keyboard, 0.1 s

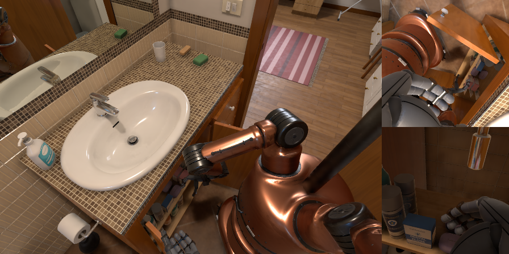R -23 1066 440, -37 74 -56, -79 7 61, 62, tips 13 2 104, 17 76 105, 3 76 105, -10 77 102. L -53 554 113, -51 38 77, -49 -86 10, 30, tips 13 -18 104, 17 -60 105, 4 -61 106, -10 -61 102. Camera 1249, -1 78 63, 100 1 0

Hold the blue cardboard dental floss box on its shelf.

R> a5 f9 w3 i1 q2 j3 x3 thumb 0 -3 0 L> x1
